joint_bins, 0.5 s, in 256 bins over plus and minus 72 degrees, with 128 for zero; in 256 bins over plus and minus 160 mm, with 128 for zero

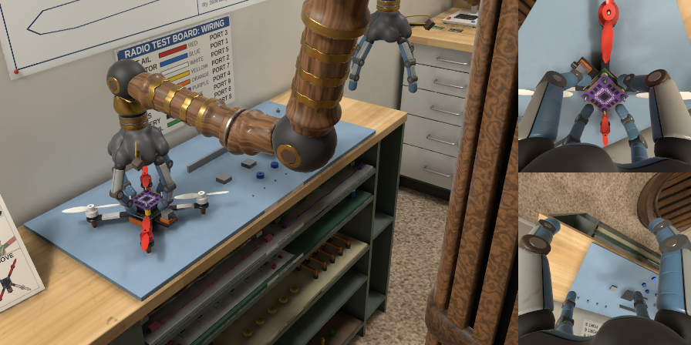R joints 71 46 -89 105 47 -101 -60, 602 -353 1061, 0 0 -100, 0 100 0, 195, tips 0 -110 179, 109 0 179, 0 109 179, -109 0 179. L joints -22 14 45 91 -9 -100 -91, 605 370 934, 0 0 -100, -38 92 0, 72, tips 0 46 179, 46 0 179, 0 -46 179, -46 0 179. Torso joints 631. Base. Camera -449 736 1598, 73 -47 -49, -55 -83 -3

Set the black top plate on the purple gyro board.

128 128 128 128 128 128 128 255 128 128 128 128 128 128 128 128 128 128 128 128 125 129 132 131 126 125 126 100 128 129 128 128 128 128 128 127 128 127 128 128 129 128 128 128
